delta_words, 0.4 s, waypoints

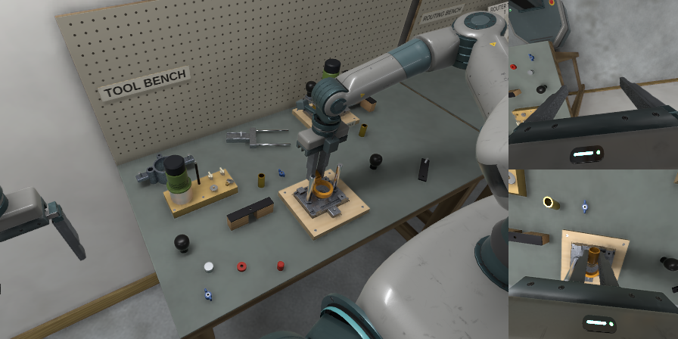R 176 680 647, 0 100 0, 87 0 49, 24. L -381 541 284, 0 100 0, -87 0 -49, 128. Base. Camera 761, 0 71 70, 100 0 0

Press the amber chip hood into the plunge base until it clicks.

R down 9 tipaway 0 close 23 L right 0 tipaway 0 B500500500
